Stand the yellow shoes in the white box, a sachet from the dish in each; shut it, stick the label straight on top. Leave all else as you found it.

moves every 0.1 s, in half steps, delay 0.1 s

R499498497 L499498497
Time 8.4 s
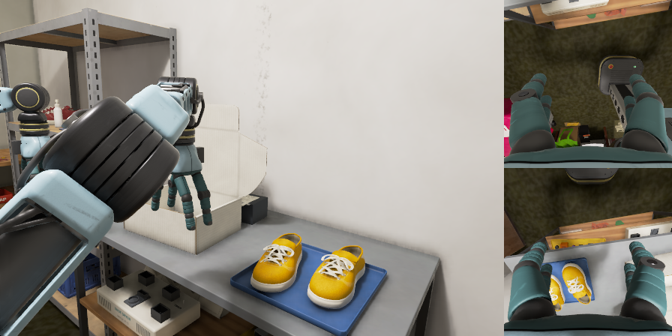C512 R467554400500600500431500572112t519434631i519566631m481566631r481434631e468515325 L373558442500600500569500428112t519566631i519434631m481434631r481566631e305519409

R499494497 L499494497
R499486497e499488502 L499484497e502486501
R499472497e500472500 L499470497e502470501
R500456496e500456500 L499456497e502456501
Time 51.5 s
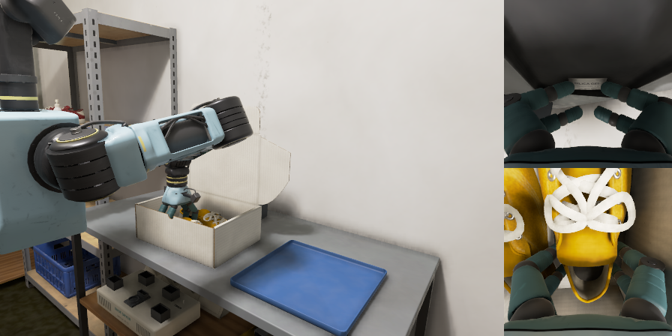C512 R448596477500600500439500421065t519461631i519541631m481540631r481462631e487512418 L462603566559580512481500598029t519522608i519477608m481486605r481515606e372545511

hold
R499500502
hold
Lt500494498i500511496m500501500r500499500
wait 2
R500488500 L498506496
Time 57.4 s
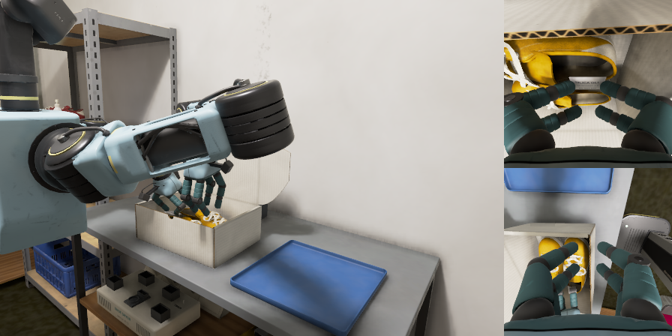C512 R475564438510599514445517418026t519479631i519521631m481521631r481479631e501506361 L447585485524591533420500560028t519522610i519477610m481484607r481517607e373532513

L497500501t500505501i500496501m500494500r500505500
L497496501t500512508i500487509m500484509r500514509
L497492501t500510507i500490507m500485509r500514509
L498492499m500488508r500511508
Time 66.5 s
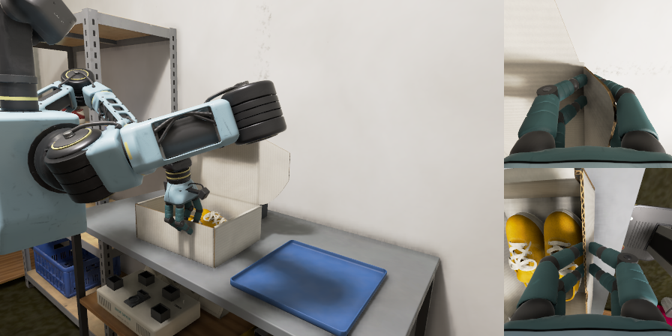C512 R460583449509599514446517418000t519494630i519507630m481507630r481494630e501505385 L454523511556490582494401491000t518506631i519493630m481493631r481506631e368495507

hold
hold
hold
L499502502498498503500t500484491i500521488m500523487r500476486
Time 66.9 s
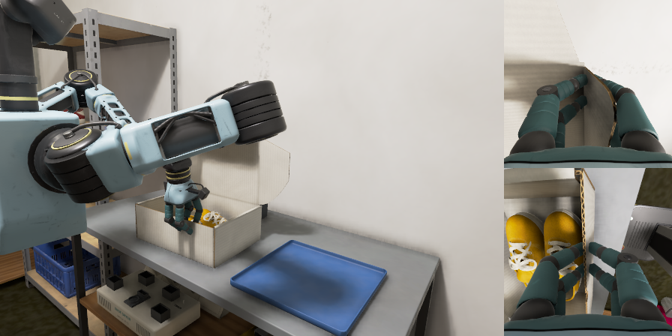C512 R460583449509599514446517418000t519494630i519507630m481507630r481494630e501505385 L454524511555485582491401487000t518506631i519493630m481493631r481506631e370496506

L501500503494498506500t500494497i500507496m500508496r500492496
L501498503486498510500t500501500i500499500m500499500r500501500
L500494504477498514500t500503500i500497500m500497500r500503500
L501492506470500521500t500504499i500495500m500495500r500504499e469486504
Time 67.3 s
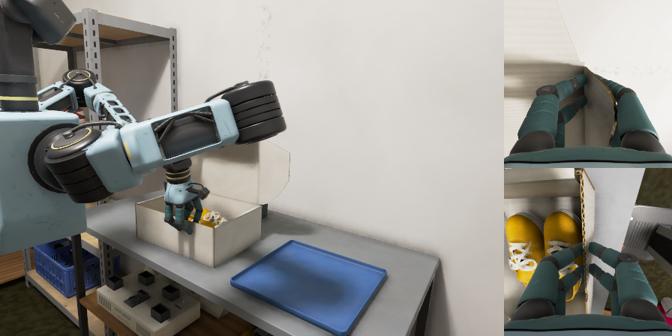C512 R460583449509599514446517418000t519494630i519507630m481507630r481494630e501505385 L454524512555493583496400494002t518509632i519491630m481491631r481510632e367495507

Rt500514493i500478487m500478487r500522487 L501490506463500524500t500514499i500484500m500485500r500513499e468484501
Rt500505498i500492497m500492497r500508497 L501488506462500526500t500515499i500488501m500488500r500514499
R498496499t500499500i500501500m500501500r500499500 L501488503460500524500t500511500i500492501m500492500r500513499
R498488499t500497500i500503500m500503500r500497500 L501486503462500526500t500502500r500509499
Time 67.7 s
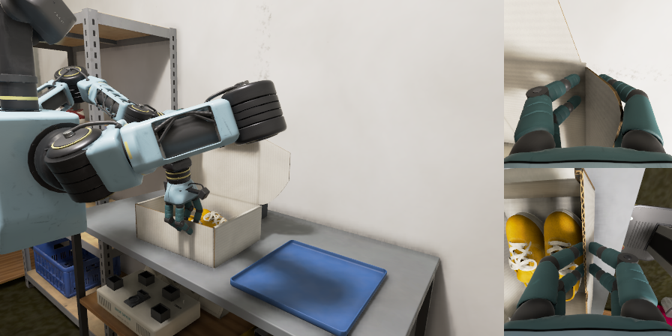C512 R460583449509599514446517418000t519493631i519507631m481508631r481493631e501505385 L455523513555516582509401513026t518522631i519480631m481480631r481521631e363493507

R501474498t500495499i500505499m500505499r500495499 L501488503460500524500t500498500
R507450500t500487500i500513500m500513500r500486500 L500488504459500526500t500499500i500503499m500503499r500501499
R517428499i500512500r500488500e496476469 L497488505459500526500t500496499i500509498m500509498r500491499
R531406501i500508500m500508500e494472458 L487488513459500526500t500496498i500509497m500509497r500489498
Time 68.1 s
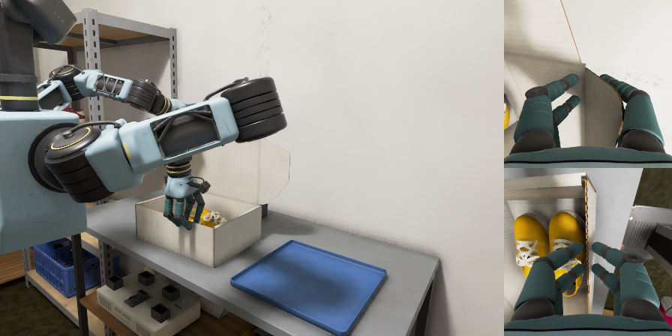C512 R461577449509598515446517418016t519484630i519516631m481516631r481485631e501504383 L455521513550543575524410536026t518522631i519480631m481480631r481527630e360492507

R545394500t500498500i500503500m500503500r500497500e494476451 L471490522462500526500t500495498i500508497m500508497r500488498
R561392501e495484449 L450494537463500524500t500501501i500494501m500494501r500500501
R575396501e497490453 L434496548464500522500r500503502
R587404501 L427500555463500524500i500492503m500492503
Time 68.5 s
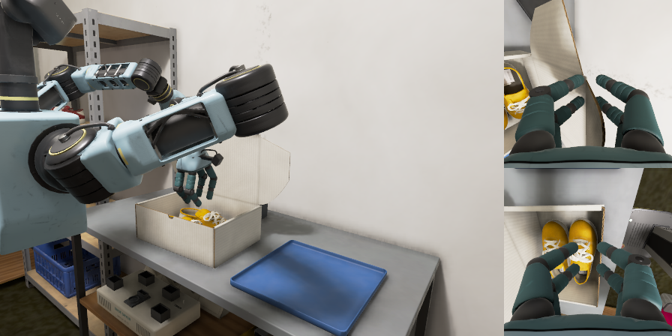C512 R470560449509598515446517418025t519479631i519521631m481521631r481479631e500500375 L449521517541566563537425555018t518519630i519485629m481485629r481518629e356493508

R597410501 L431502555459500526500
R604416501 L445506552453500532500
R608418503 L460508548447500535500
R607420507 L471510541447500535500
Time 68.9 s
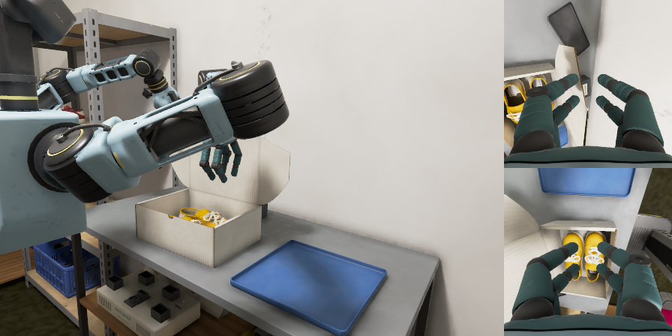C512 R486544450509599515446517418025t519479631i519521631m481521631r481479631e500500368 L438522527529585543547448571026t518521631i519479631m481479631r481521631e349496511

R607422514e492482516 L478510534452500531500
R604428527 L483508522463500524500
R600434541 L487504516475500517500
R593446562
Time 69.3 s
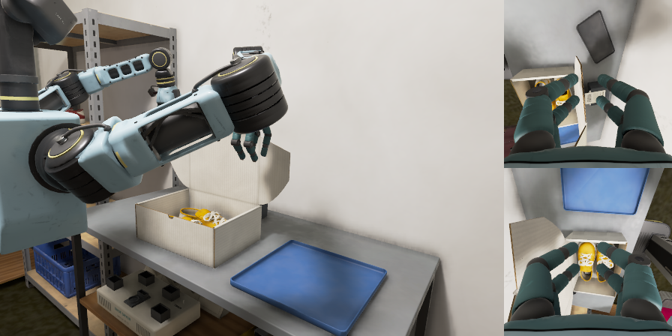C512 R505531453508599514446517418025t519479631i519521631m481521631r481479631e499498370 L434524532513598518554478581026t518521631i519479631m481479631r481521631e356497511

R583460577
R569474585e475484610
R553486584
R538492567 L497500498500500500500
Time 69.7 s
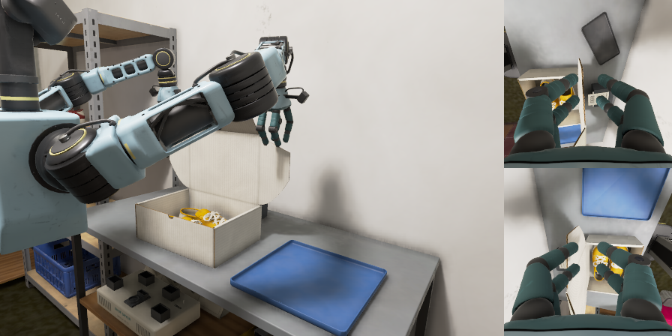C512 R519525466508599514446516418025t519479631i519521631m481521631r481479631e496495385 L434524533510598514554483582026t518521631i519479631m481479631r481521631e358497510

R523496548
R512500526
hold
hold
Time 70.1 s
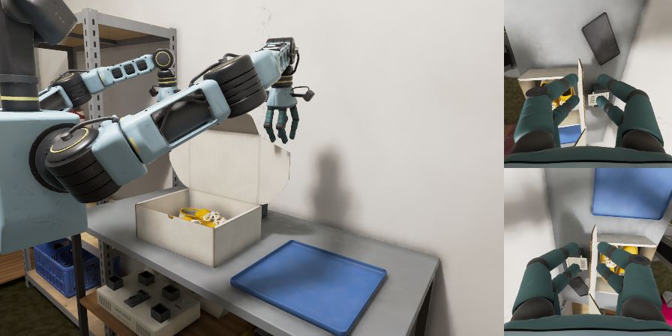C512 R523524474509599514446517418025t519479631i519521631m481521631r481479631e492494397 L434524533510599514554483582026t518521631i519479631m481479631r481521631e358497510

hold
hold
R498510499t500501500i500497499m500497499r500503499 L498510499t500498500i500504499m500504499r500497500e500498500
R498524499t500505499i500492498m500492498r500508498 L498524499t500495499i500509497m500509497r500492498
R499542497t500501500i500497500m500497500r500503500 L498542499t500499500i500501500m500501500r500500501
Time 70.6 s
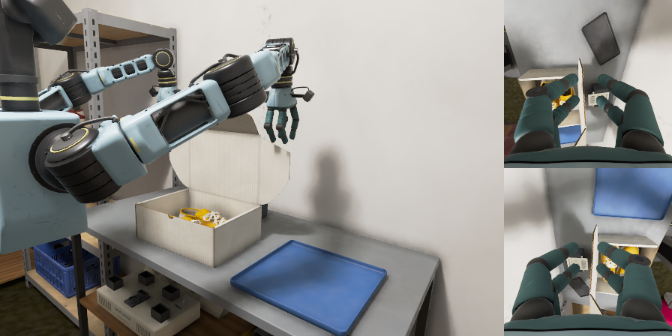C512 R523524474509599514446517418025t519479631i519520631m481521631r481480631e492494398 L434524533510599514554483582025t518521631i519479631m481479631r481520631e358497510

R499558497i500502501m500502501r500498501 L498558499r500502501
R499566497t500498501 L498568499t500502501i500496501m500496501
R497570498e516522486 L498570496r500502500
R497568498 L497566498t500501500
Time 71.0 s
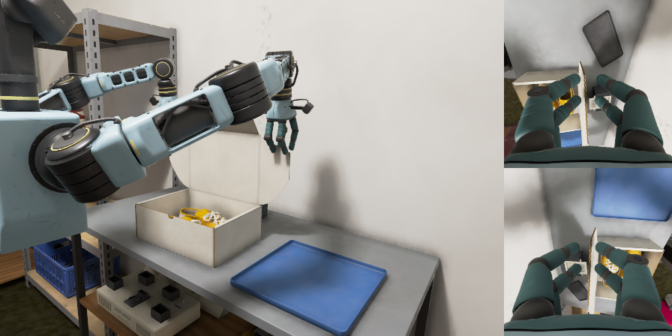C512 R523533474510599514446517418022t519481631i519519631m481519631r481481631e495498395 L434533533510599514554483582022t518519631i519481631m481481631r481519631e356501512

R498562496t500505500i500495500m500495500r500505500 L498560496t500495500i500505500m500505500r500495500
R498548496i500495500m500495500 L497548498i500505500m500505500
R499532497t500505500i500495500m500495500r500505500 L498534499t500495500r500495500e498508503
R499518497t500505500i500495500m500495500r500505500 L498518499t500495500i500505500m500505500r500495500
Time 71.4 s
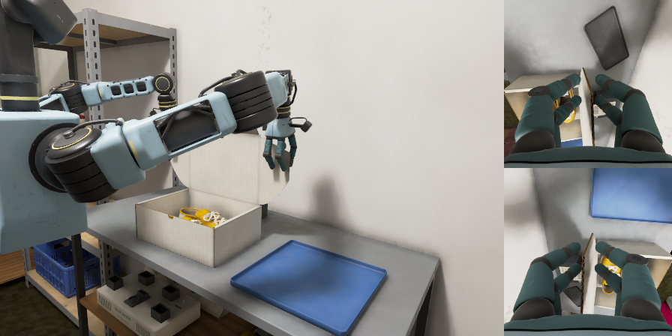C512 R523544474509599514446517418017t519484631i519517631m481517631r481483631e498501393 L434544533510598514554483582017t518516631i519483631m481483631r481517631e354505514

Rt500505500i500495500m500495500r500505500 Lt500495500i500505500m500505500r500495500
Rt500505500i500495500m500495500r500505500 Lt500495500r500495500
Rt500505500i500495500m500495500r500505500 Lt500495500i500505500m500505500r500495500
R497498498500502500500t500505500i500495500m500495500r500505500 L498498496500496500500t500495500i500505500m500505500r500495500
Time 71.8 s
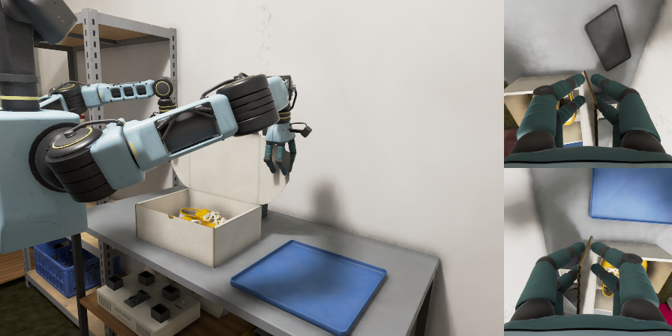C512 R523547474509599514446517418006t519489631i519511631m481512631r481489631e498502392 L434547533510598514554483582006t518511631i519488631m481488631r481512631e353505514

R494498494499508502500t500505500i500495500m500495500r500505500 L497498493499492502500t500495500i500505500m500505500r500495500
R490498489496516502500t500501499i500498499m500498499r500502499 L493498488496482502500t500499500i500501500m500501500r500497500
R487498487495526504500t500506497i500491496m500491496r500508496 L491500485495474504500t500495497i500507496m500508496r500493496
R482500484494534506500t500510494i500484492m500484492r500515492 L490500479493466503500t500490494i500514492m500515492r500486492
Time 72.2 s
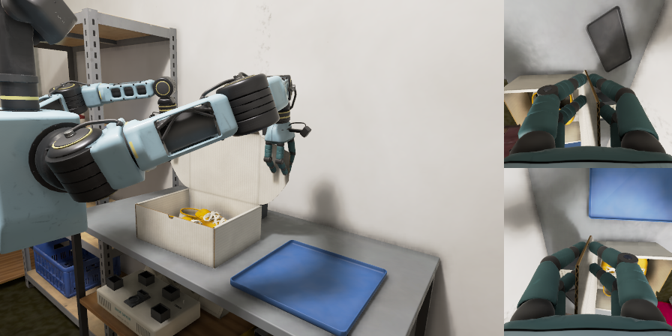C512 R522547473509599513442516420000t519492632i519509632m481509632r481492632e498502392 L433546532509599514551484585000t518508632i519491632m481491632r481508632e353505514

R479498481494540506500t500513493i500481490m500481489r500518490 L490500475492460505500t500486493i500519490m500520489r500483490
R477498480493544507500i500483491r500517491e494490501 L490498472491456503500i500517491
R475496479495546508500m500482490 L492496469489454502500r500485492
R473496483495546508500t500512494 L492496469490454501500t500488494i500516492
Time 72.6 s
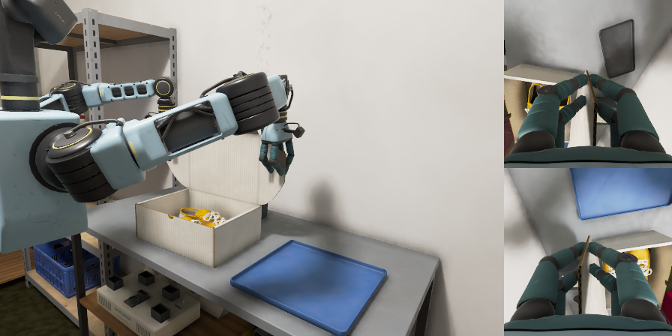C512 R520547470508599508426511434000t519493631i519506631m481507631r481494630e498501391 L432547528504599511531489594000t519507631i519493630m481492631r481506630e354505514

R470498483496546509500 L495498468490454501500
R469498485496546509500 L497498467490454501500
R469498485496546509500 L500498467491454499500e505494496
R468498487498546511500e498494496 L500498467491454496500e502492497
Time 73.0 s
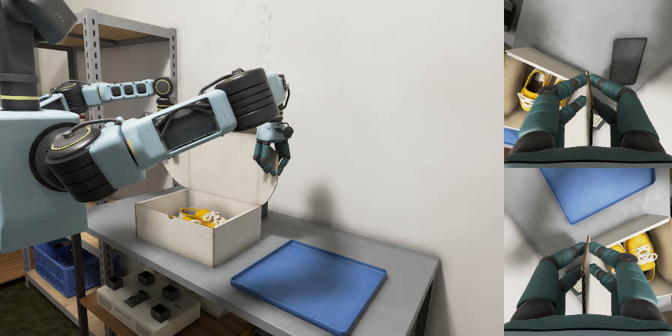C512 R516547467505600503410506456000t519493630i519507631m481507630r481494630e498500391 L431547523501600506505494600000t519507631i519493630m481492631r481506630e355504514

R467498488501546510500e499494494 L501498465491454496500
R466500490502546511500e501494491 L503500466490454493500
R465500492502546511500 L503500466490454493500
R465502492502544511500 L504500467491454492500
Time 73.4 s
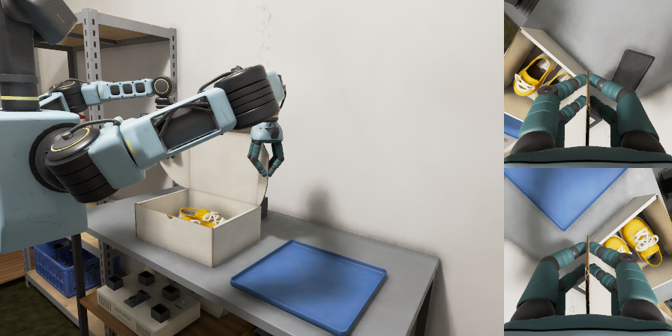C512 R510547465499600502401500486000t519493630i519507631m481507630r481494630e498499388 L431547517502600500474500597000t519507630i519493630m481492631r481506630e354503514

R464502493505544510500 L507502467494454491500
R466502494508544510500 L507502467495456490500
R464504496510544511500 L509504468494456487500
R464504496511544509500 L509504468494456487500
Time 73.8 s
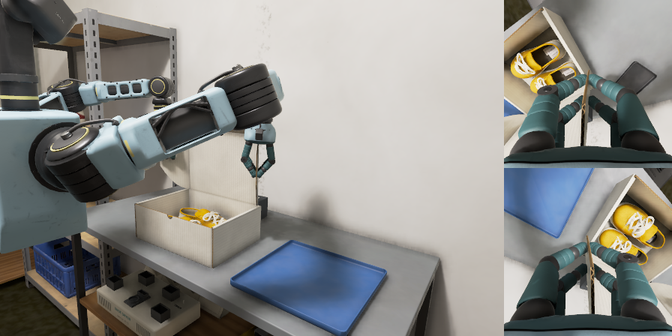C512 R505547464495600505401495509000t519494630i519507631m481507630r481493630e499499386 L432548512506600498453505588000t519506630i519493630m481492631r481506630e352503514

R463506498512544510500t500511495i500482490e503498473 L511504469495456485500
R465506499513544509500 L512506470496456483500e487496499
R465506499515542510500 L512506470497458482500
R467508500518540509500 L511508469500460481500
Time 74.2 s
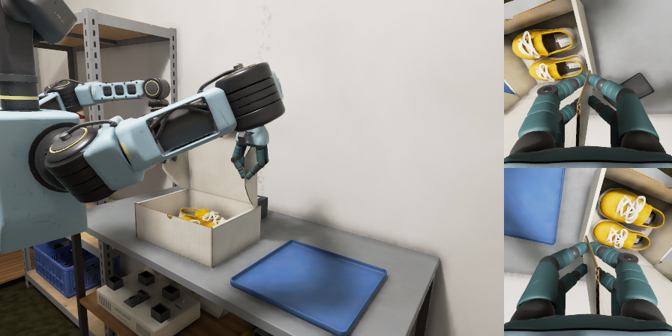C512 R499548464493599513407488534000t519494630i519507631m481507630r481493630e499499380 L434549507515599498432512572000t519506630i519493631m481492631r481506630e350503514

R466512497520536506500 L508512469504464479500
R470518490526530500500 L503518469510470478500i500518490
R470524483529522495500 L496524469516478475500
R473532475532510487500 L487532468525488476500
